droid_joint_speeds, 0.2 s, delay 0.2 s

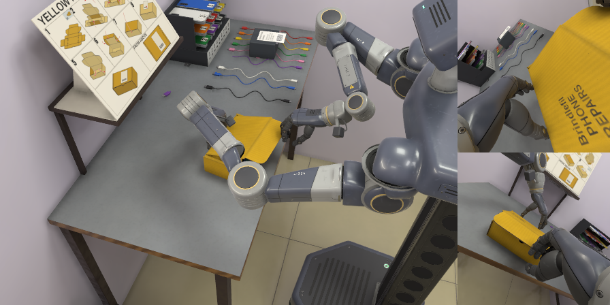R joints 17 96 -107 138 30 -98 123, 368 -33 109, 32 12 -94, 94 5 32, 16, tips 15 31 125, 21 62 126, 4 62 126, -12 62 122, -28 65 109. L joints 13 81 -75 46 104 -73 -62, 606 7 70, 4 0 -100, -1 100 0, 91, tips 16 5 124, 21 -101 126, 4 -102 125, -12 -102 121, -27 -100 105. Torso joints 538. Base. Camera 140 856 1005, 31 -62 -73, -90 -43 -2

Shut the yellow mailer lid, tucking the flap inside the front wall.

[0.01, 0.00, -0.01, -0.01, -0.01, 0.02, -0.01, 0.83, 0.000, 0.000, 0.000, 0.000, 0.000, 0.000, 0.001, 0.002, -0.005, 0.000, 0.000, 0.000, 0.000, 0.000, 0.000, 0.00, 0.00, 0.00, 0.00, 0.00, 0.00, 0.00, 0.06, 0.000, 0.000, 0.000, 0.000, 0.000, 0.000, 0.000, 0.000, 0.000, 0.000, 0.000, 0.000, 0.000, 0.000, 0.000, 0.000, 0.000, 0.000, 0.00]
